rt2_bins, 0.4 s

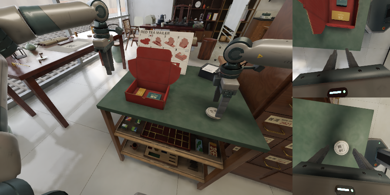R 576 -232 53, -2 -13 -99, -99 12 1, 99. L 641 333 146, -1 0 -100, -99 -13 1, 36. Base. Head 13 41. Camera 138 19 432, 74 17 -65, 22 -98 0

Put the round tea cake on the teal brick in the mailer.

0 127 128 112 127 127 129 58 128 128 128 128 128 128 183 128 128 128 128 128
